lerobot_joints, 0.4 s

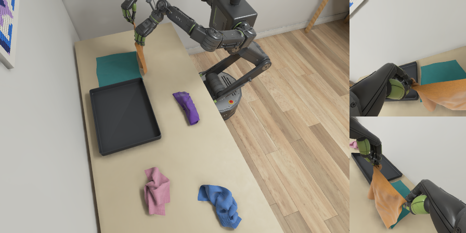R joints 109 30 -88 62 105 -60 10, 648 -112 1038, 5 27 -96, 88 44 17, 0, tips 13 42 125, 18 51 126, 4 50 125, -12 47 122, -28 49 109. L joints 112 20 -88 73 64 -82 76, 645 86 1042, 22 -11 -97, -92 -34 -17, 0, tips 14 -47 121, 22 -57 126, 4 -54 123, -12 -52 122, -28 -54 109. Torso joints 258. Base. Camera 789 1081 1835, -17 -49 -85, -95 33 0
{"right_j1.pos": 109.5, "right_j2.pos": 30.0, "right_j3.pos": -88.1, "right_j4.pos": 61.9, "right_j5.pos": 105.1, "right_j6.pos": -60.1, "right_j7.pos": 9.9, "right_grip.pos": 0, "right_thumb_x.pos": 13.2, "right_thumb_y.pos": 41.7, "right_thumb_z.pos": 124.7, "right_index_x.pos": 17.7, "right_index_y.pos": 51.2, "right_index_z.pos": 125.7, "right_middle_x.pos": 4.3, "right_middle_y.pos": 49.8, "right_middle_z.pos": 125.2, "right_ring_x.pos": -12.4, "right_ring_y.pos": 46.5, "right_ring_z.pos": 121.9, "right_little_x.pos": -27.5, "right_little_y.pos": 49.3, "right_little_z.pos": 109.5, "left_j1.pos": 111.8, "left_j2.pos": 19.9, "left_j3.pos": -87.9, "left_j4.pos": 73.0, "left_j5.pos": 64.4, "left_j6.pos": -82.1, "left_j7.pos": 76.0, "left_grip.pos": 0, "left_thumb_x.pos": 14.4, "left_thumb_y.pos": -47.5, "left_thumb_z.pos": 120.9, "left_index_x.pos": 22.0, "left_index_y.pos": -56.8, "left_index_z.pos": 125.6, "left_middle_x.pos": 3.9, "left_middle_y.pos": -54.3, "left_middle_z.pos": 123.5, "left_ring_x.pos": -12.5, "left_ring_y.pos": -52.3, "left_ring_z.pos": 121.7, "left_little_x.pos": -28.0, "left_little_y.pos": -54.5, "left_little_z.pos": 109.3, "t1.pos": 258.5, "forward.pos": 0.0, "left.pos": 0.0, "turn_left.pos": 0.0}

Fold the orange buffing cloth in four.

{"right_j1.pos": 108.0, "right_j2.pos": 34.9, "right_j3.pos": -88.7, "right_j4.pos": 71.8, "right_j5.pos": 103.1, "right_j6.pos": -58.2, "right_j7.pos": 14.2, "right_grip.pos": 0, "right_thumb_x.pos": 17.5, "right_thumb_y.pos": 64.1, "right_thumb_z.pos": 115.5, "right_index_x.pos": 19.3, "right_index_y.pos": 36.7, "right_index_z.pos": 119.9, "right_middle_x.pos": 4.9, "right_middle_y.pos": 44.1, "right_middle_z.pos": 122.4, "right_ring_x.pos": -12.4, "right_ring_y.pos": 46.5, "right_ring_z.pos": 122.0, "right_little_x.pos": -27.5, "right_little_y.pos": 49.9, "right_little_z.pos": 109.4, "left_j1.pos": 110.1, "left_j2.pos": 23.5, "left_j3.pos": -88.0, "left_j4.pos": 82.2, "left_j5.pos": 63.2, "left_j6.pos": -83.9, "left_j7.pos": 81.6, "left_grip.pos": 0, "left_thumb_x.pos": 17.0, "left_thumb_y.pos": -57.5, "left_thumb_z.pos": 116.4, "left_index_x.pos": 20.6, "left_index_y.pos": -46.5, "left_index_z.pos": 121.4, "left_middle_x.pos": 4.0, "left_middle_y.pos": -53.5, "left_middle_z.pos": 123.2, "left_ring_x.pos": -12.5, "left_ring_y.pos": -52.5, "left_ring_z.pos": 121.7, "left_little_x.pos": -27.9, "left_little_y.pos": -55.3, "left_little_z.pos": 109.3, "t1.pos": 258.4, "forward.pos": 0.0, "left.pos": 0.2, "turn_left.pos": 0.0}
